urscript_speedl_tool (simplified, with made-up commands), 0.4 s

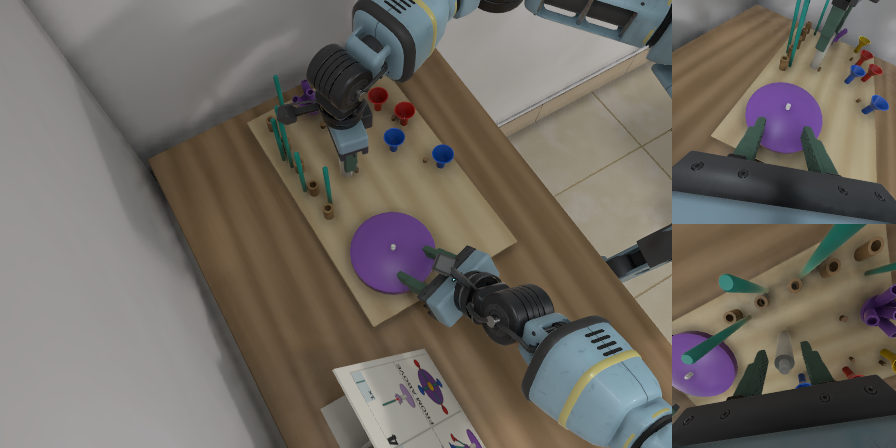R -35 887 507, -1 100 0, -32 0 95, 46. L 80 898 303, -53 65 55, 71 0 70, 50. Base. Camera 973, -5 92 39, 100 6 0

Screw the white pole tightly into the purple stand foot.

right: speedl(in_tool([0.000, 0.000, -0.001, 0.00, 0.00, 0.00]), a=5)
right: rq_move(213)
left: speedl(in_tool([0.000, 0.000, 0.000, 0.00, 0.00, 0.00]), a=5)
left: rq_move(140)
set_base([0.000, 0.000, 0.000])
